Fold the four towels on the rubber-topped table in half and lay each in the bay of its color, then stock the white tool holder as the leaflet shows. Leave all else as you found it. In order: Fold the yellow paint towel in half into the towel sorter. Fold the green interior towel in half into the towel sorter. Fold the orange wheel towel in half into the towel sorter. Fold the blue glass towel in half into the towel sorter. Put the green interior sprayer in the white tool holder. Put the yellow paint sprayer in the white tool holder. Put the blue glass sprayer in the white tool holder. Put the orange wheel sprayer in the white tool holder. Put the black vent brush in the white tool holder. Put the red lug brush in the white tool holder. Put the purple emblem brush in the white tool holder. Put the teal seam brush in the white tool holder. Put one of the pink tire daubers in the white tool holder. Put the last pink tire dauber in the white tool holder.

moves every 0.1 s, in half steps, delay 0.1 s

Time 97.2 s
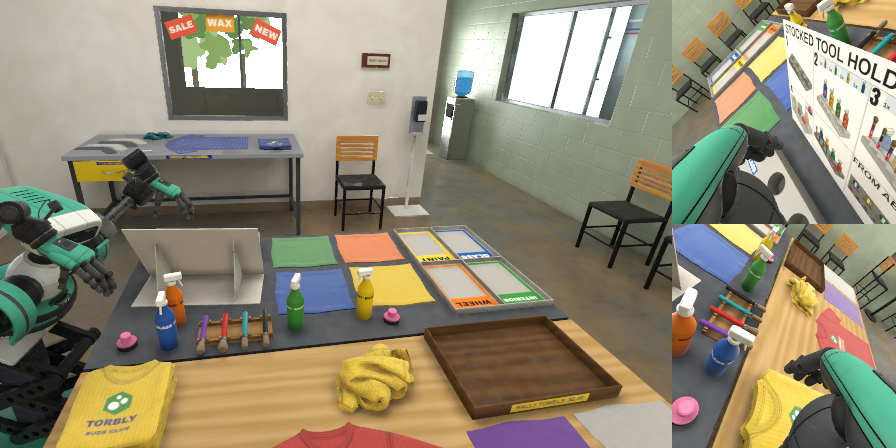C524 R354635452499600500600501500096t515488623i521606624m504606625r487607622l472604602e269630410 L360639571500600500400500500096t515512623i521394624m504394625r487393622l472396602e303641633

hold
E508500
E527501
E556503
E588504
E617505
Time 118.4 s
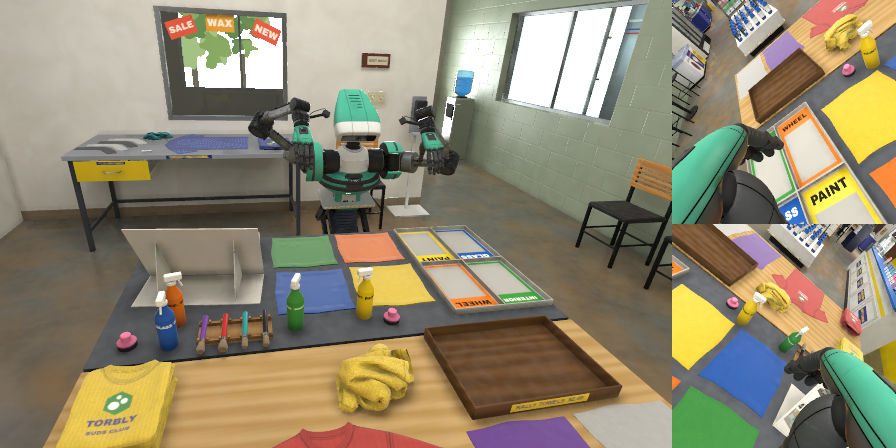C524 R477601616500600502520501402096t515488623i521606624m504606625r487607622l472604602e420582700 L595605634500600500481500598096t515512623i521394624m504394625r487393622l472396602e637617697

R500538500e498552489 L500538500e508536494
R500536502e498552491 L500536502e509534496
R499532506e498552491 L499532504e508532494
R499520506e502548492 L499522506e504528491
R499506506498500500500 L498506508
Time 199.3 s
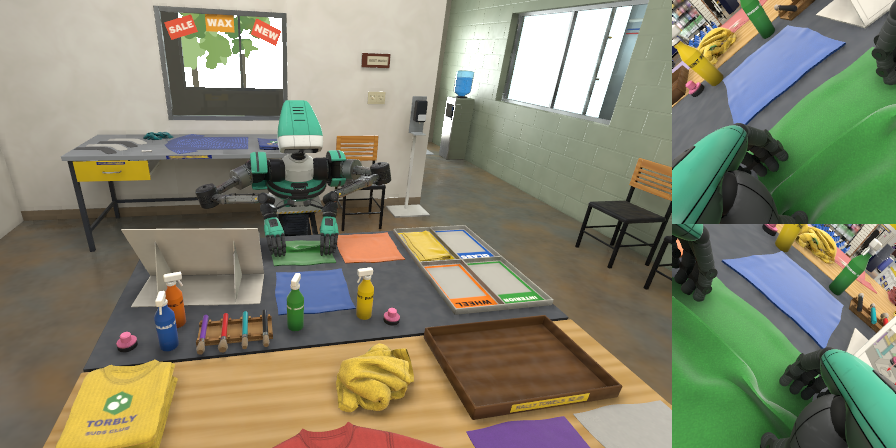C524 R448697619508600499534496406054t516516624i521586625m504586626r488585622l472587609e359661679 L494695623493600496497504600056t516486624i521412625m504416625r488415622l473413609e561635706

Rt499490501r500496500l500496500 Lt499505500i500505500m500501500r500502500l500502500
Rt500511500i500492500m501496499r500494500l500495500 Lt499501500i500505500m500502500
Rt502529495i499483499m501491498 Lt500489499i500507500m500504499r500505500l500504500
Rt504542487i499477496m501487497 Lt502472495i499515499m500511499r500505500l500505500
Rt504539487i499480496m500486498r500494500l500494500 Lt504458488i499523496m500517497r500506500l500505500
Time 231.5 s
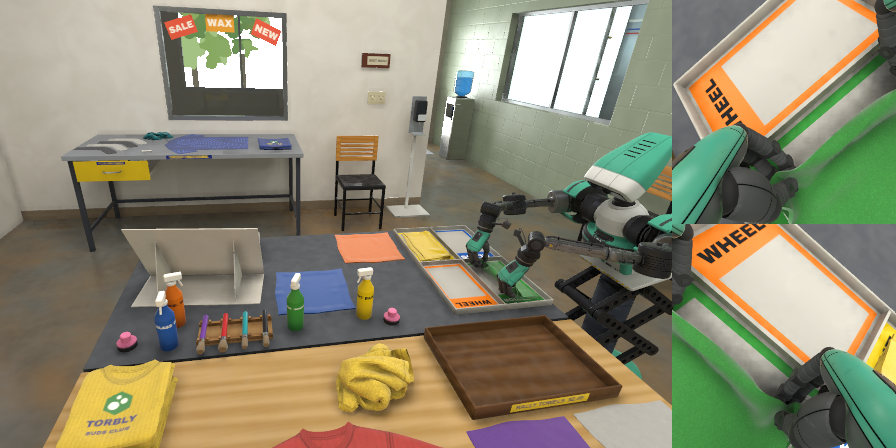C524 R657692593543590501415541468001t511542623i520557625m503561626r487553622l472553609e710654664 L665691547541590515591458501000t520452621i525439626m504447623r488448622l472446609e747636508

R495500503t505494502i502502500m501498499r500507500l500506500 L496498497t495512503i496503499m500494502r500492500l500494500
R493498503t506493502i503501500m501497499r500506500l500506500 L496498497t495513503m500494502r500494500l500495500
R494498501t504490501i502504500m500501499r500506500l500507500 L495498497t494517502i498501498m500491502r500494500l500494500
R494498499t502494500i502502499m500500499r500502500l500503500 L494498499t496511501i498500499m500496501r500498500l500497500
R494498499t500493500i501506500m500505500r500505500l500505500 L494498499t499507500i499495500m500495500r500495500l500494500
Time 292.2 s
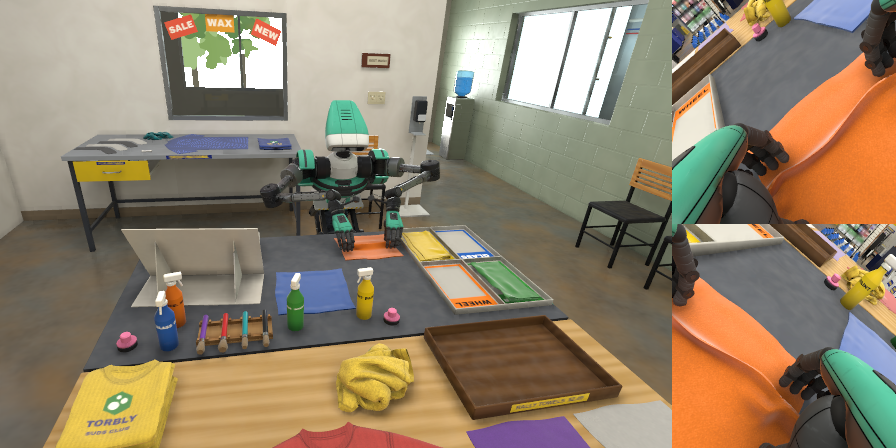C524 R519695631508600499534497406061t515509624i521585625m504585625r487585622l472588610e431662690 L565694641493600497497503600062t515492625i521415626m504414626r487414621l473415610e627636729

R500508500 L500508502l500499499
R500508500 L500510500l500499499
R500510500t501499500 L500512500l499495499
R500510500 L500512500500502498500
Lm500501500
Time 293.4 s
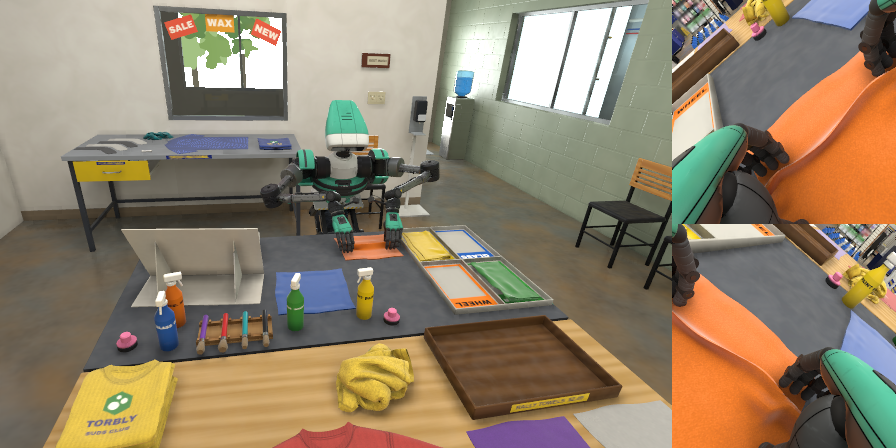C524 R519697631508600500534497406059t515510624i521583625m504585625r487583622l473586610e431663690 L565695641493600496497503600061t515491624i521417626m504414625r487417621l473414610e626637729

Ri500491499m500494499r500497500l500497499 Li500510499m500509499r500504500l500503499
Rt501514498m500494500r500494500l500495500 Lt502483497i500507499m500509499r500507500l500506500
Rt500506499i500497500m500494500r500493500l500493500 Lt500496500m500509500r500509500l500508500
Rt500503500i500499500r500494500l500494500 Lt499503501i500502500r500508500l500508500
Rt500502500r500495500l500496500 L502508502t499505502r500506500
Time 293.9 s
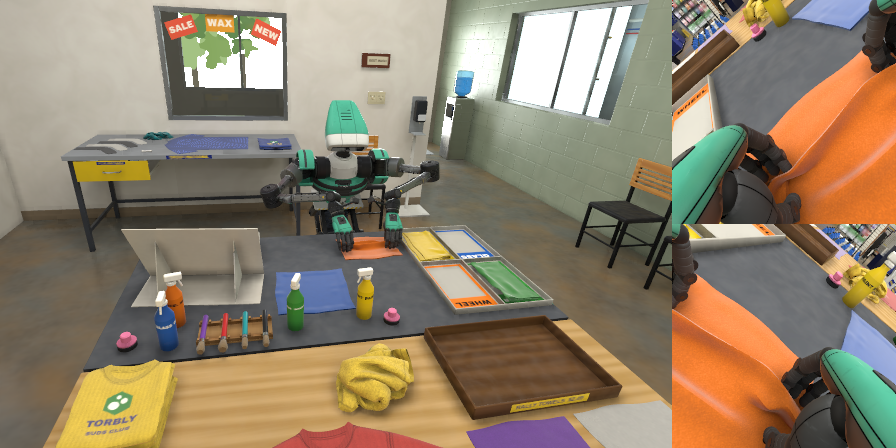C524 R519697631508600500534497406037t516523623i521572624m504578625r487575622l472576609e431663691 L564695641493600496497504600026t516468622i521430624m504423624r487426622l473424609e626637729

Rt500501500m500498500 Li500500501l500503500
Rt499499500i500503500m500500501r500501500l500501500 Lt499507502i500498501m500503500r500499500l500499500
Rt499495501i500506501m500502501r500507500l500507500 Lt499513502i500493501m500499500r500492500l500492500
Rt499492501i500508501m500504500r500510500l500509500 Lt499516501i500490500m500496500r500488500l500490500
Rt499491501m500505500l500507500 Lt499517501i500491500l500491500
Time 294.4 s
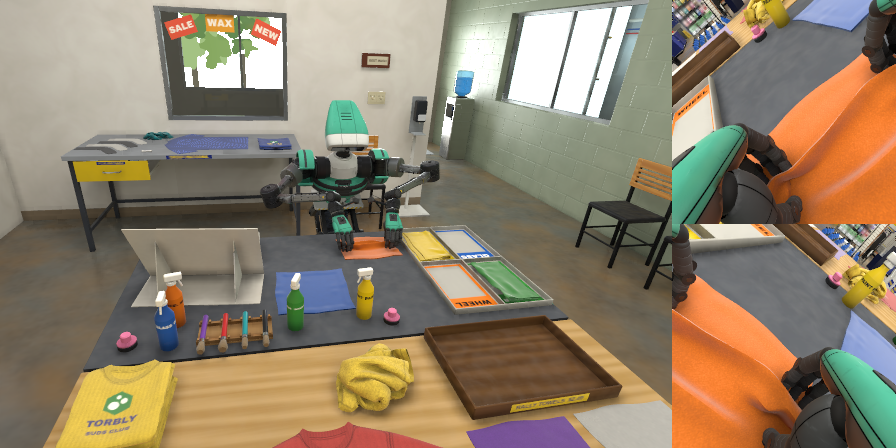C524 R520697631508600499534497406038t516522624i521574625m504576625r487573622l472575609e431663691 L564695640493600495497505600030t516471623i521428625m504423625r487429622l473427609e626637729

Rt499490500m500505500 Lt499518501i500493500m500496500
Rt499489500m500504500 Lt499518501m500496501
Rt499488501l500501500 Lt499518501i501497500m500496501
Rt499487501 Lt499518501m500496501
Rt498486501m500502501 Lt499517501i501499500
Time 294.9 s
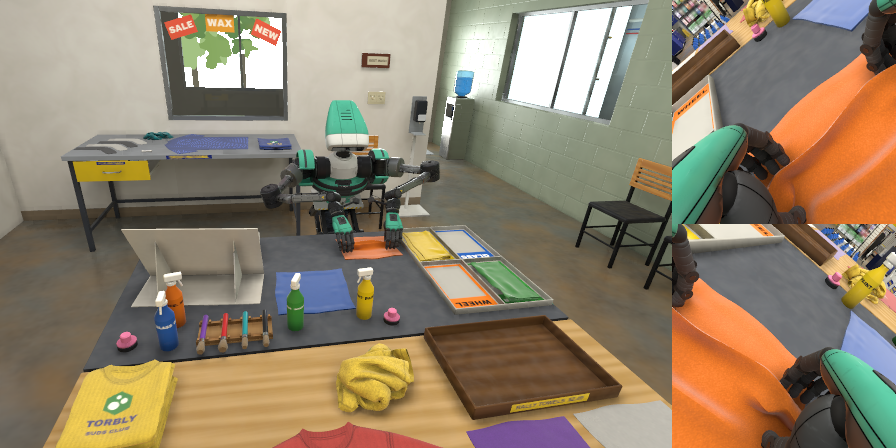C524 R520697631508600499534497406045t516519624i521580625m504580625r487580622l472582609e431663691 L565695640493600496497504600046t516481623i521418625m504421625r487420622l473418609e626637729

Rt499492501i500498500m500499501r500499500l500498500 Lt499509501i500502500m500500501r500502500l500501500
Rt499495501m500497501 Lt500499500m500501500r500505500l500505500
Rt499501500i500498500m500499500r500495500l500497500 Lt500490499i499506500m500503500r500504500l500504500
Rt500507499i500496499m500498499r500494500l500495500 Lt501482497i499509499m500505499r500503500l500503500
Rt500510498i500494499m500496499l500495500 Lt501478496i499511499m500508499r500502500l500502500
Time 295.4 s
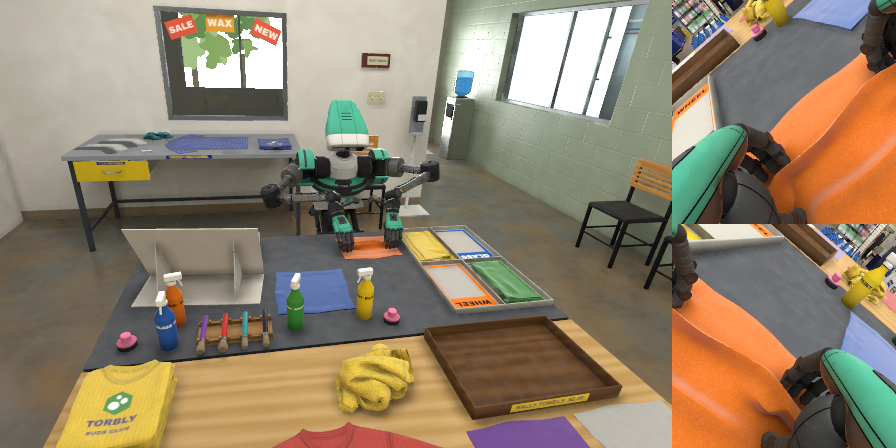C524 R520697631508600499534497406044t515519624i521578625m504580626r487577622l472580609e431663691 L565695641493600496497504600045t515481624i521422625m504420625r487424622l473422609e626637729

Rt501512498i500494499 Lt502479495i500510499m500509499r500503500l500503500
Rt500509499m500496500r500498500l500498500 Lt500491498i500505499m500509499r500505500l500505500
Rt500506500r500497500l500498500 Lt499502501i500502500r500506500l500506500
Rt500503500i500500501l500498500 Lt499507503m500507500r500505500l500505500
Rt500502500i500501501l500498500 Lt499507503i500499501
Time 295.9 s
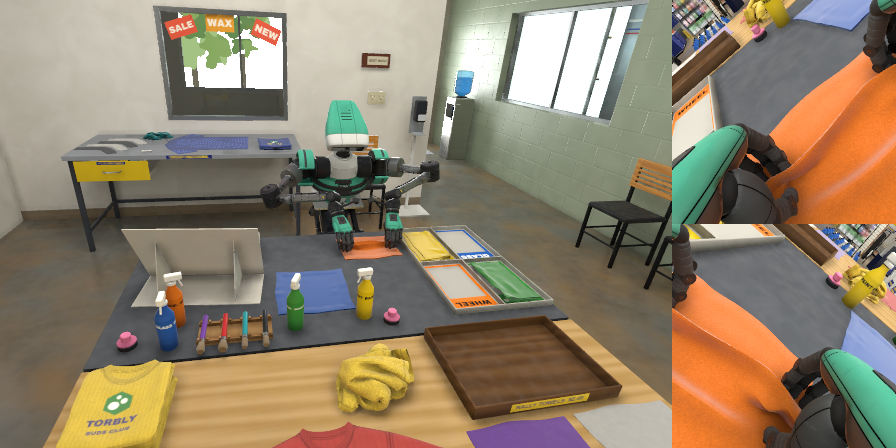C524 R520697631508600499534497406036t516524624i521571624m504578625r488572622l472574609e431663691 L565695640493600495497505600020t516463621i521431624m504424625r487430622l472428609e626637729

Rt500501500l501500500 Lt499507502i500498500m500505500r500499500l500499500
Rt499498500i500502500r500502500l500502500 Lt499511502i500496501m500503500r500496500l500495500
Rt499496500i500503500m500498500r500504500l500504500 Lt499514502i500495501m500501500r500494500l500493500
Rt499495500 Lt500514502r500495500
Rt499495501m500497500 Lt500513501i500496500
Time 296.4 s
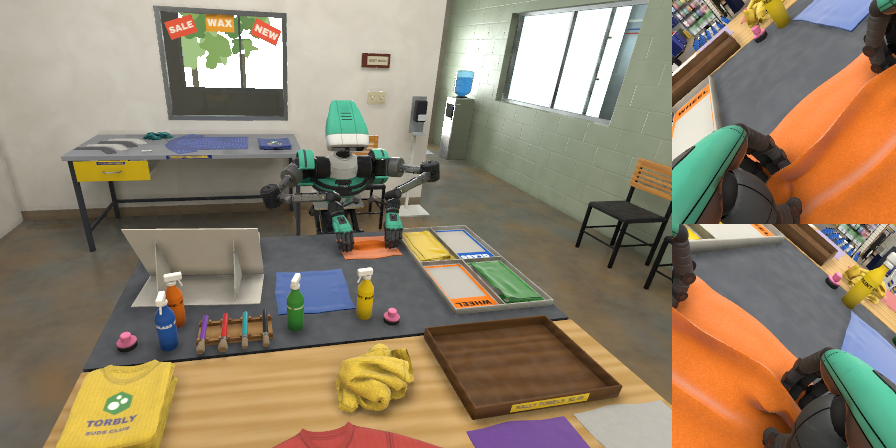C524 R520697631508600499534497406038t516522624i521574625m504577625r488574622l472576609e431663691 L565695640493600495497505600031t515472623i521427626m504424625r487427622l472424609e626637729

Rt499495501 Lt500514501
Rt499495501 Lt500514501i501497500m500502500
Rt499498501i500498500m500496500r500498500l500498500 Li501500500m500504500r500501500l500502500
Rt500505499i500496499m500498499r500495500l500495500 Lt500506501m500502500r500502500
Rt501515497i500492499m500495499r500495500l500495500 Lt500494499i500505499m500503499r500505500l500505500
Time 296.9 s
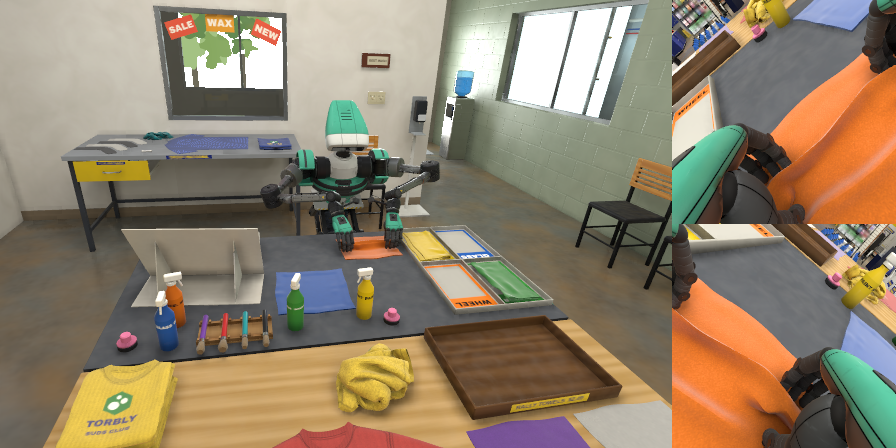C524 R520697631508600499534496406037t516522624i521574625m504575626r488574622l472576609e431663691 L565695640493600495497504600038t515478624i521425626m504425626r487425622l472424609e626637729

Rt501519495i500491498m500494498r500496500l500496500 Lt501485498i499509499m500504499
Rt501515497i500494499m500495499 Lt501482496i499510498m500506498
Rt500504499i500498500r500497500l500497500 Lr500502500l500502500
Rt499496502i500501501m500496500r500496500l500496500 Lt500495499i500503500m500506500r500503500l500503500
Rt499494502i500502501 Lt500503502i500500501r500503500l500503500
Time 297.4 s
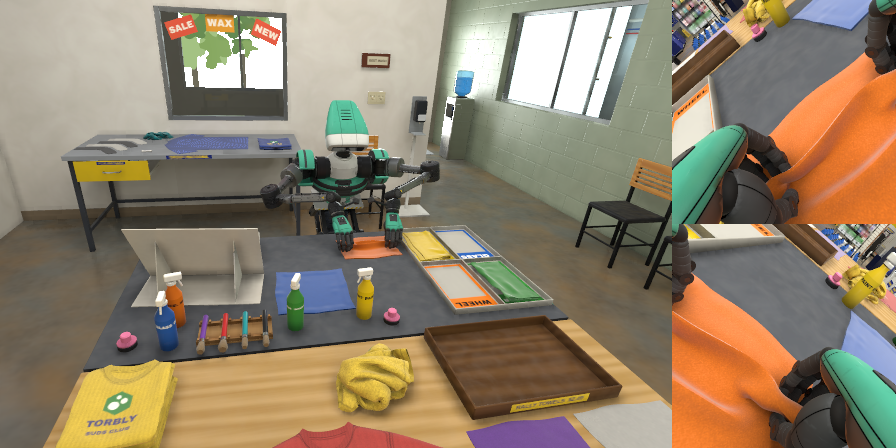C524 R520697631508600499534496406016t516537621i521565624m504571624r488568622l472570609e431663691 L565695640493600495497504600017t516462621i521434624m504426624r488431622l472429609e626637729

Rt499494502i500502501m500498501l500499500 Lt500505502i500499501r500502500
Rt499492502i500503501m500499501r500502499l500502500 Lt499508502i500497501m500503500r500499500l500499500
Rt499490502i500504500m500500501r500504499l500505500 Lt499511502i500496501r500496500l500496500
Rt499490502i500504500r500505500l500506500 Lt499511502i500495500r500496500l500495500
Rt499489502 Lt499511502i500496500r500497500
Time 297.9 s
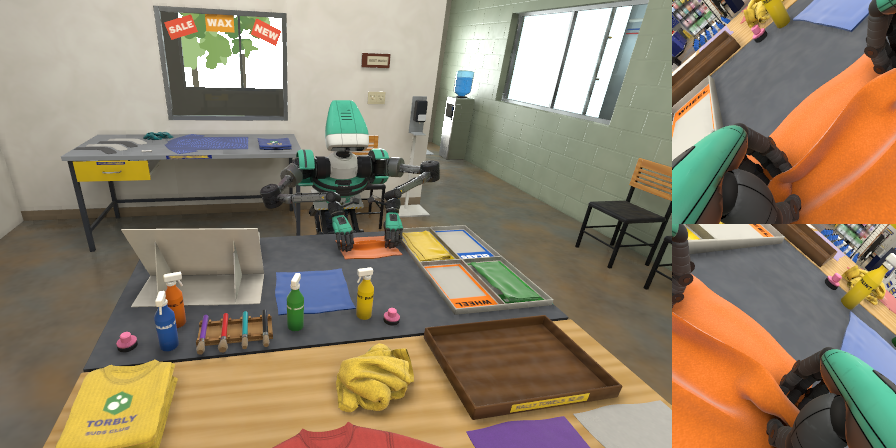C524 R520697631508600499534496406024t516530623i521569625m504571625r487569621l472571610e431663691 L565695640493600495497505600025t515469623i521432625m504426625r487430622l472428609e626637729

Rt499489502 Lt499511501i500496500
Rt499491502i500499501m500499500r500499500l501498500 Lt500501501i500502500m500501500r500505500l500505500
Rt499490502m500499500 Lt500495499i500505499m500502499
Ri500499500m500499500 Lt501487497i500509498m500504499
Rt499489501m500498500 Lt502482495i500510498m500506499
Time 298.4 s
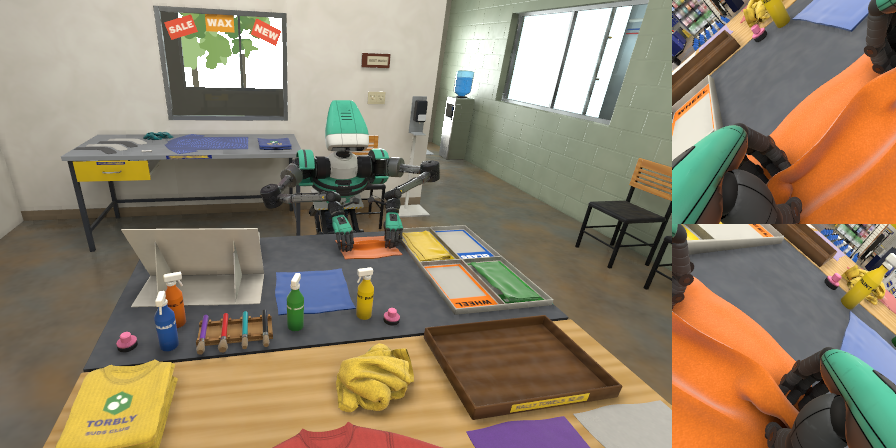C524 R520697631508600499534496406027t515528624i521570626m504570625r488570622l473572610e431663691 L565695641493600495497504600026t515470623i521432625m504426625r487433622l472431609e626637729

Rt499494501i500498500m500497500r500498500l500498500 Lt502482494i500509498m500507499
Rt500502500i500496500m500498500r500494500l500494500 Lt502484494i500509498m500509499r500501500l500501500
Rt501510498i500493499m500497499 Lt501492497i500507498r500501500l500502500
Rt501517495i500490497m500494498r500496500 Lt500498500i500505499m500506499r500502500l500503500
Rt501513496i500494498m500495498r500497500l500498500 Lt499502501i499503500r500503500
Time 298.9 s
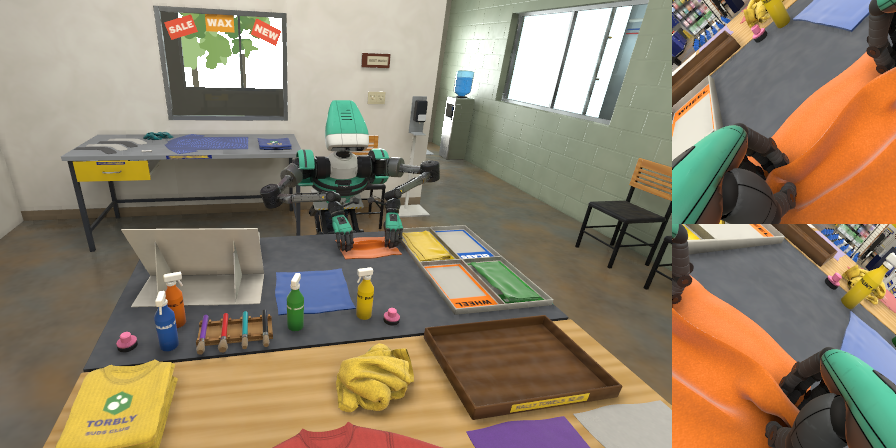C524 R520697631508600499534496406021t516531623i521564625m504570625r488565622l473566610e431663691 L565695640493600495497505600008t517456620i521437624m504430625r488435622l472433609e626637729

Rt500507498m500495499 Lt499503502i499502500m500504500l500502500
Rl500498500 Lt499505502i500501500r500501500l501500500
Lt499509502i500499500r500498500l500498500
Rt500500501i500500501r500498500 Lt499512502i500497501m500504500r500497500l500497500
Rt500497502i500501501 Lt499511502m500505500
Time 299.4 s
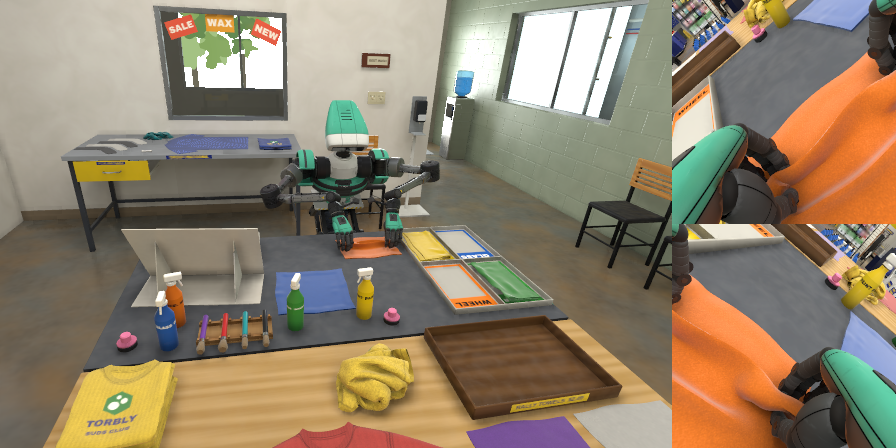C524 R520697631508600499534496406009t516540621i521560624m504568625r487563622l473564610e431663691 L565695640493600495497505600015t515463622i521437624m504430625r488436622l472433609e626637729

Rt499496502i500501501l500499500 Lt500510502m500506500
Rt499495501m500496500r500498500l500498500 Lt500509502i500498501m500506500
Rt499495501 Lt500509502m500507500
Rt499495501i500501500 Lt500508502m500507499
Rt500495502m500497500 Lt499508502m500507499
Lt499507501m500508498
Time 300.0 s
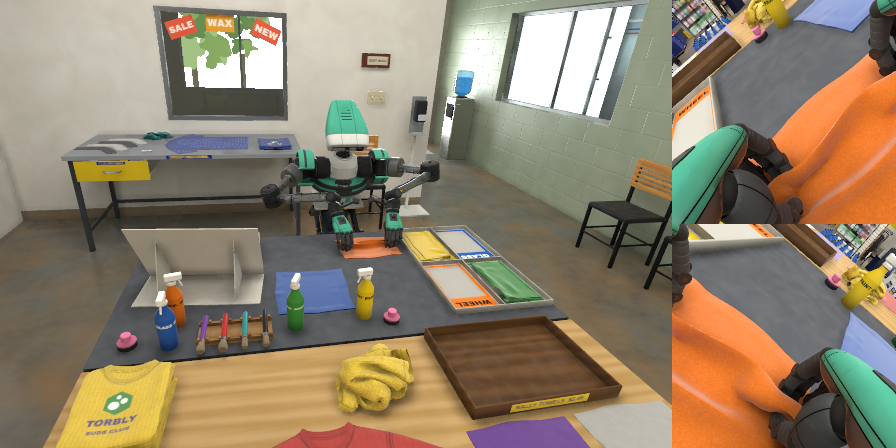C524 R520697631508600499534496406013t516537623i521562625m504568625r487560622l473562610e431663691 L565695640493600495497505600024t515471624i521434626m504431627r488434622l472432609e626637729

Ri500501501
Rr500499499l500499500 Lt499508501m500507498
Li500500499
Rr500498500 Lm500504498
Rm500497500
R499508504500500500500 L501510506500500500500t499509501m499502499
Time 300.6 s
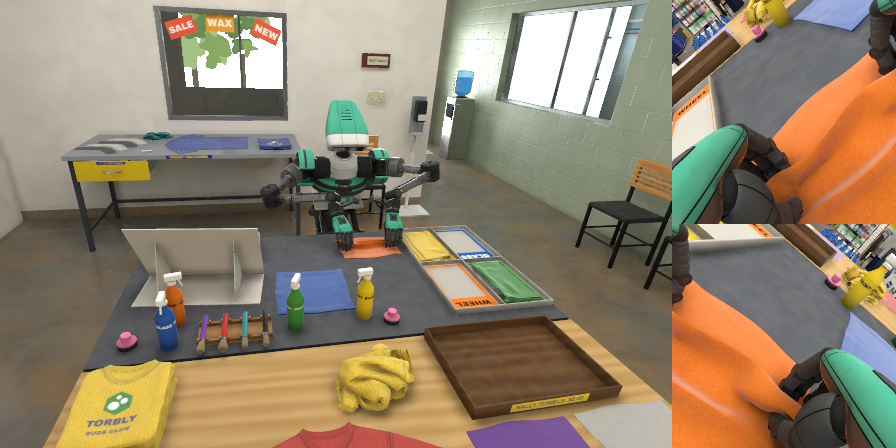C524 R520697631508600499534496406014t516536623i521563626m504567626r487559621l473561610e431663691 L565695640493600495497504600020t515471624i521434625m504437625r488434622l472432609e626637729

R499508504496500499500l500499500 L501510506496500499500m499500500
R499506506492500498500 L499508506493500496500t499510501i500501500m500499500
R499506506492500498500i500499500m500497499 L499508506493500496500m500498500
R499506504494500499500 L501508504492500498500t499511502m500497501
R500506502496500499500t499496501m500497499 L501508504m500497501
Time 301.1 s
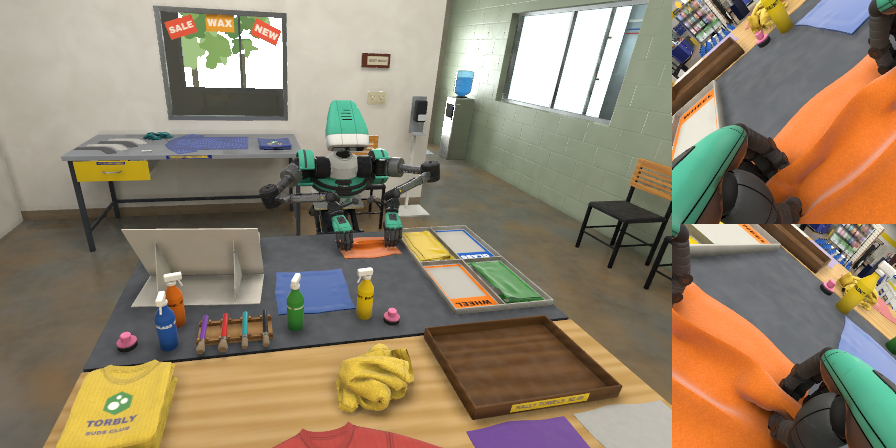C524 R520697631510599493534490406013t516537623i521563626m504567626r487558622l472560609e429664692 L564695641494599491498509600019t515470624i521434625m504437624r488434622l472432609e627637730

Lt500511502
Lt500512502
Lt500504501r500503500l500503500
Rt500495501i500501500r500502500l500502500 Lt501489497i500506498m501503499r500505500l500505500
Rt500494501r500505500l500505500 Lt502478493i500511497m501506498
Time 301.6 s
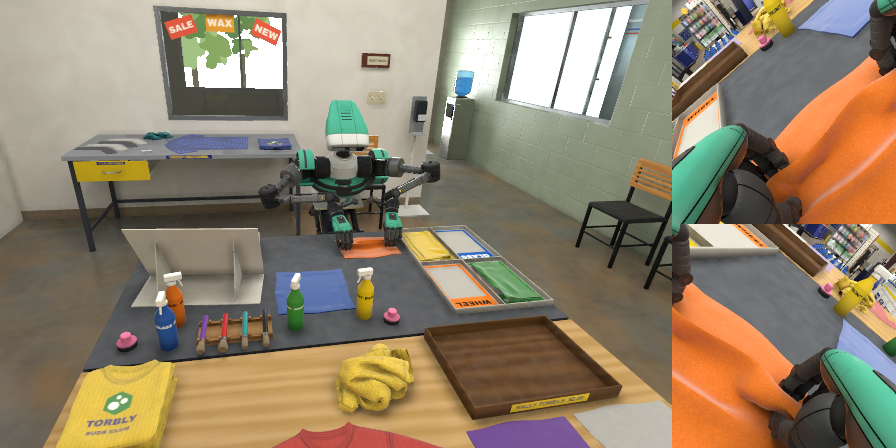C524 R520697631510599491534488407011t515537623i521562626m504564625r487558622l472560609e428664692 L565695641494599488498512599020t515470624i521435625m504435625r488435622l472433609e628637730

Rt500493501i500502500r500506500l500506500 Lt503474490i500513496m500507498r500503500
R500504500t500494502i500499500m500498500r500502500l500502500 Lt504471486i499514495m500508497r500502500l500502500
R500504502t499494502i500499500m500500501 L500502500t503478489m500507498r500503500l500503500
Rt500500501i500496499m500499500r500494500l500495500 Lt503482492i499513496m500505499
Rt500506498i500494498m500497499l500494500 Lt502486494i500511497r500503500l500503500
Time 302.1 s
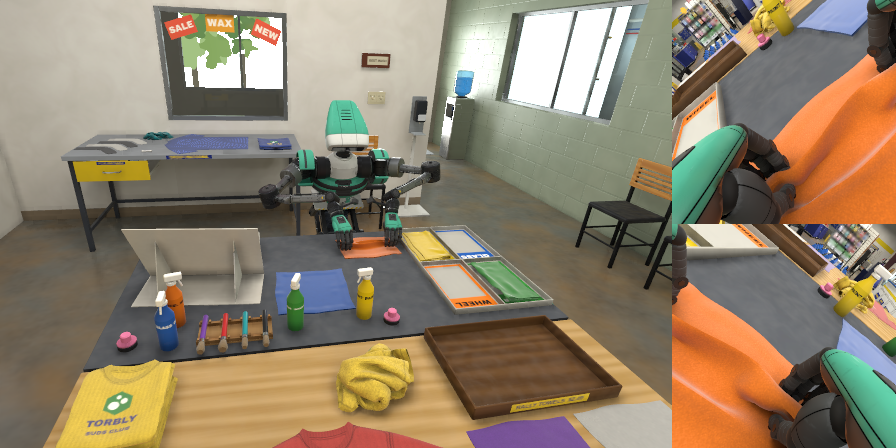C524 R520697631510599491534488407011t515536623i521562626m504563626r487562622l472564610e428664692 L564695641495599488498511599001t515457621i520440624m504441623r488441622l472439609e628638730

R500504502t501512496i499491497m500495498 Lt502488495r500503500l500503500
R500504502t502516494i499491497m500494498r500498500 L502502502t502490496i500510497m500504499r500503500
Rt502516494i499491497
R500502502t504527486i499484493m501491496r500498500l500499500 Lt503481491i499514495m501506498l501501500
Rt504529484i499481492m501491496e498492498 L499502504t503479490i499516495m501507498
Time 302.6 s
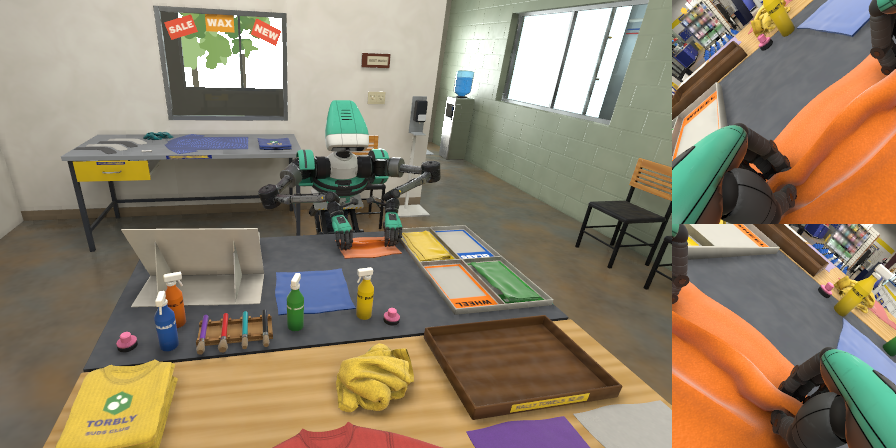C524 R520697632510599491534489407002t515542622i520558624m504560624r487557622l472559610e428664692 L565695641495599488498512599001t516457621i521440624m504442624r487444622l472442609e628638731

R498500502t505532481i500479491m500491496r500498500l500499500 Lt505470483i499521492m501510496
R498500502i501478491l500499500 Lt505469482i499522491m500511496r500502500l500501500
Rr500498500l500498500 Lt504470483l500502500
Ri501477490m501491496 Lt504469482i498523490m500511495r500503500
Rt505532480i497477490m501490496r500498500l500498500 Lt505468481i499524490m501512495l500502500
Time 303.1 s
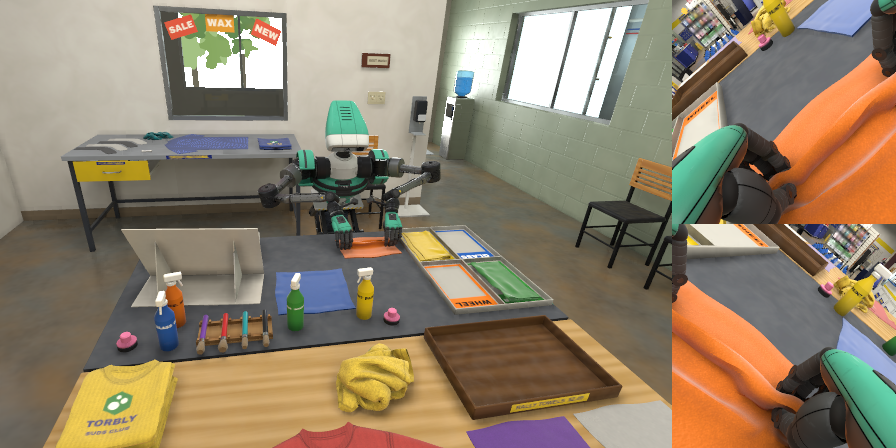C524 R519697632510599491534488407000t516544621i523558625m503557624r487555622l472556610e428663692 L565695641495599488498512599000t516456622i521440625m504443625r487446622l473444609e628638731

R502500502 Lt505468480
Rt505533480 L500502502t505468480
Ri498476489m501490496r500499500l500499500 L502502502t506467480i499525489r500501499l500501500
Lm501512495
Rt505534479i498475489r500498499 Lr500501500l500501500
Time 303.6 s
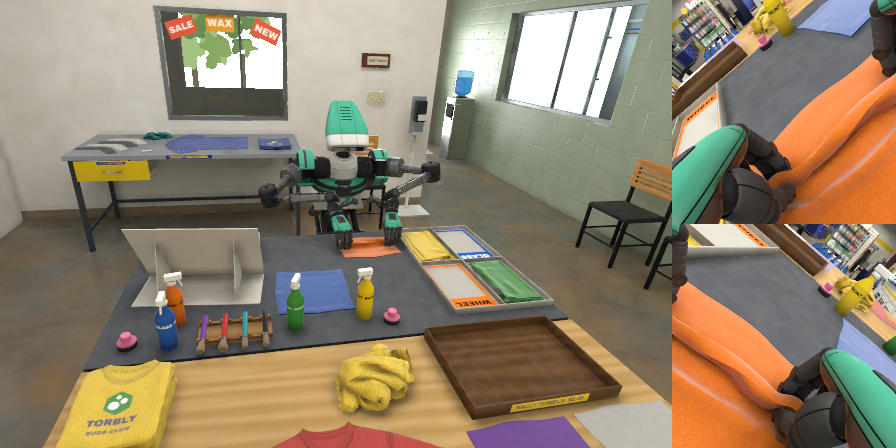C524 R519697632510599491534489407000t515544622i520558625m504556624r487553622l472554610e428663692 L565695641495599488498512599000t516455622i522441626m504443625r487448622l472446609e628638731

Rl501499500 Li496525489m501513494r500502500l500501500
Rr500499500 Lt504466479
Ri498475488m501489495r500499500 Ll500501500
Rt505535478l500499500
Li496526488m500514493
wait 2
R500500500i499474488 L502502500
R500496500502500502500 L502498500
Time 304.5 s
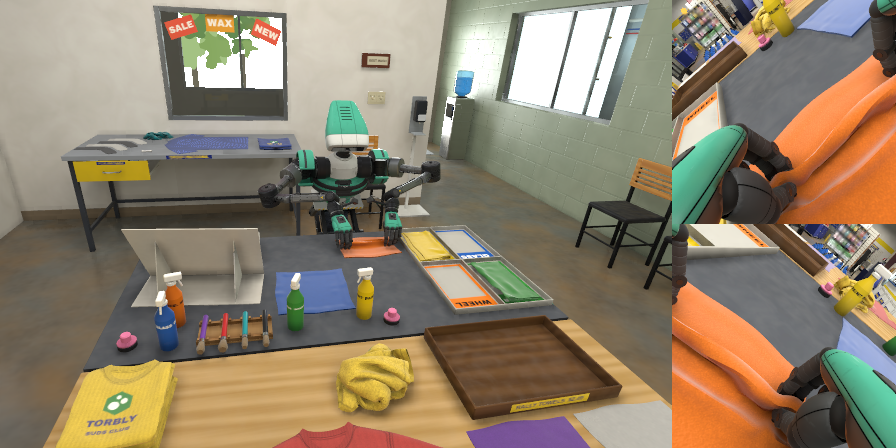C524 R519697632510599491534488407000t515544622i521558626m504555624r487551622l473553610e428663692 L564695642494599488498512599000t516455622i522441626m505444625r487449621l472448609e628638731

R500492500 L502494500504498501500
R500486500504500501500 L500488500e498486500
R500482500i499474488 L500482500504500499500
R500478500504500501500 L500480500
R500478500504500501500t506536478r500499500 L500478500504500501500
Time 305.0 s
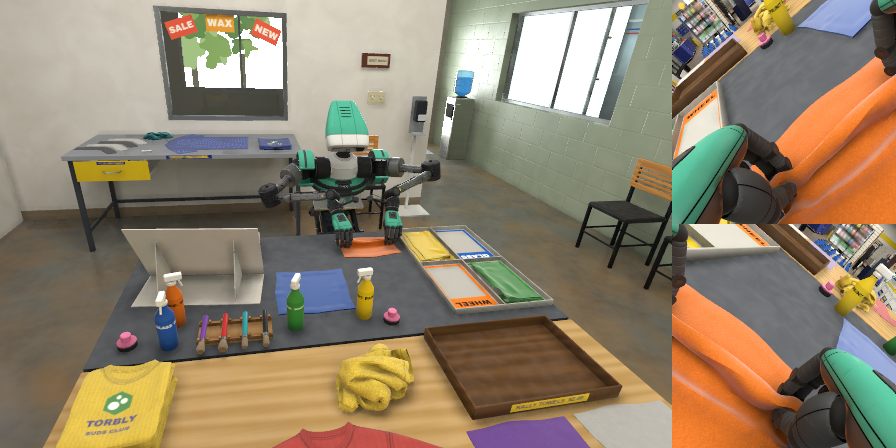C524 R519695632509599494534491406000t515544622i521557626m504555624r487551622l473553610e428662691 L565693642495599491497509600000t516455622i522441626m505444625r487450621l472448609e628636731

R500478500504500501500 L500478500
R500478500 L500478500504500501500
R500478500502500500500 L500478500
R500476500 L500476498502500500500
R500472500502500502500 L500474498502500500500
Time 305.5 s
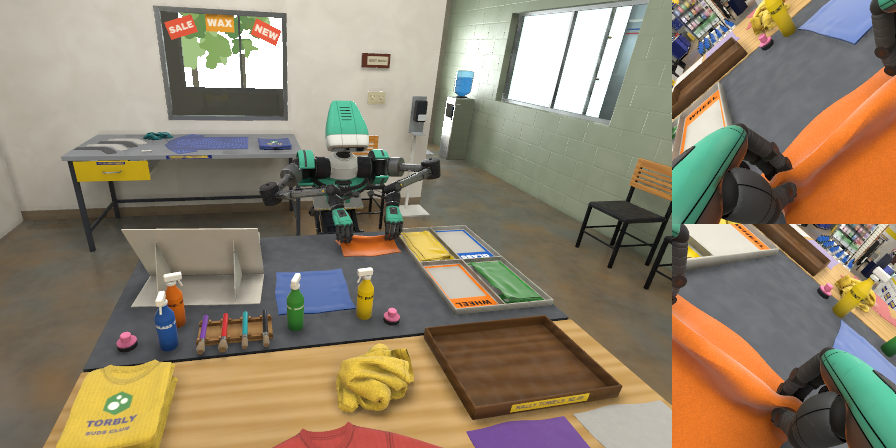C524 R519689632509600496534494406000t516544622i521558626m505555624r487550622l473553610e430659690 L565687642494600494497506600000t516455622i522441626m505444625r487450621l472448609e627634731

R500470500 L500472498502500500500
R500470500502500500500 L501470496502500500500
R498470500 L501468496502500500500
R498468498502502500500 L501468496
R498466498 L500470498502500500500e494482499
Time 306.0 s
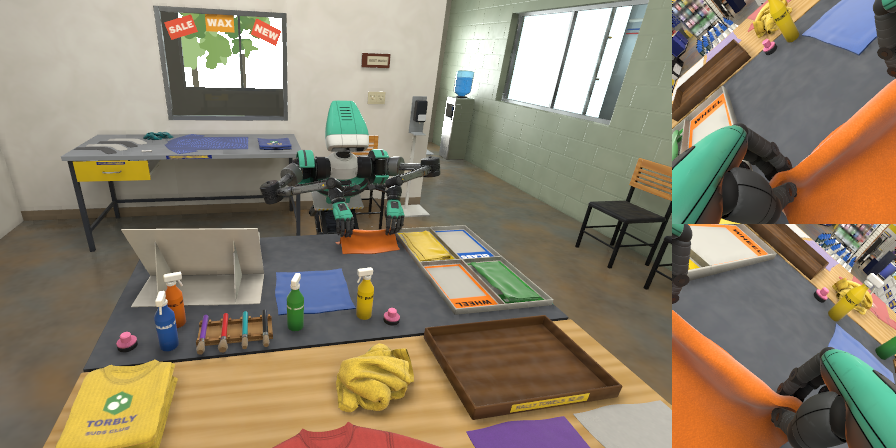C524 R519681632508600498534495406000t516544622i521558626m505555624r487550622l473553610e431656689 L565679641494600495497504600000t516455622i522441626m505444625r487450621l472448609e626631730

R500468498502500500500 L503470497
R500468500 L503468497
R500468498 L500468498
R500468498e507478495 L500468498
R500466498500500502500 L500466498
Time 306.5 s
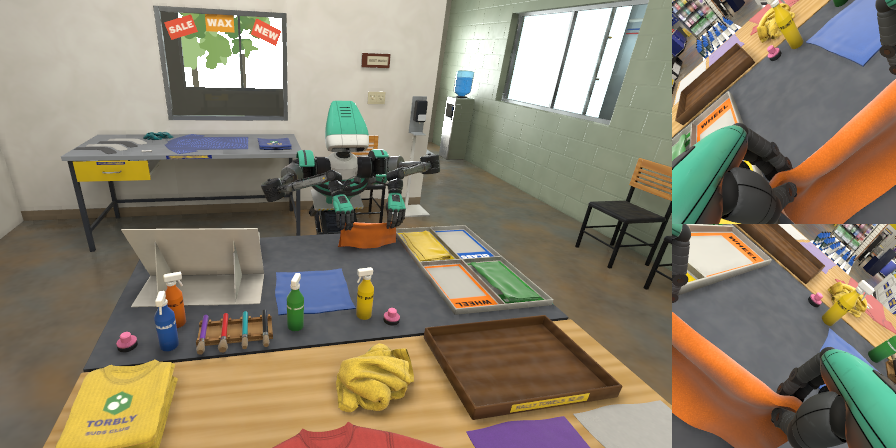C524 R519672631507600499533497406000t516544622i521558626m505555624r487550622l473553610e433653687 L565671640493600496497503600000t516455622i522441626m505444625r487450621l472448609e625628730

R500464498 L501464496
R500464498 L501464496502500498500
R500464498 L503464497
R501466496 L500466498500500500500
R500474498 L500474498
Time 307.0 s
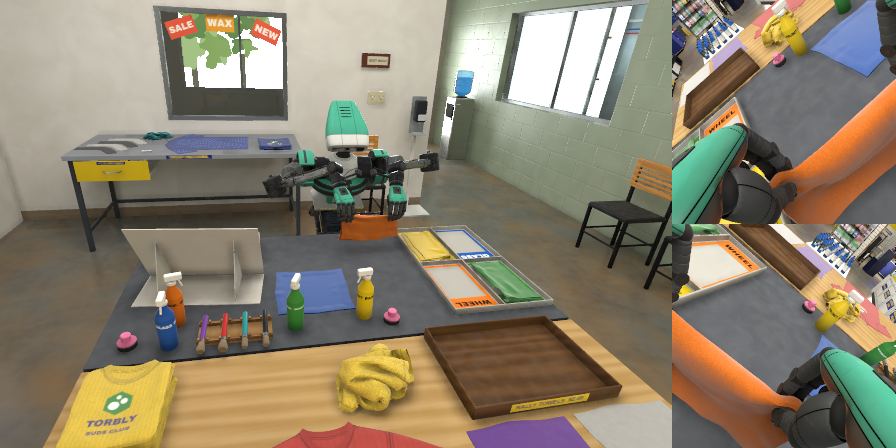C524 R519663630507600499533497406000t516544622i521558626m505555624r487550622l473553610e436648686 L565662639494600497497503600000t516455622i522441626m505444625r487450621l472448609e624625730

R500482500 L500484498
L500490500
R500496500
R500498500
hold
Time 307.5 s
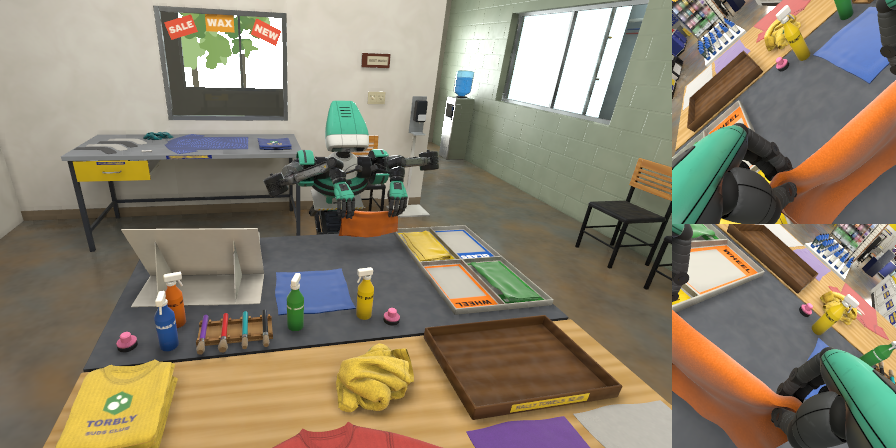C524 R520659630507600499533497406000t516544622i521558626m505555624r487550622l473553610e437646686 L565658639494600497497503600000t516455622i522441626m505444625r487450621l472448609e623624729

hold
hold
hold
hold
hold
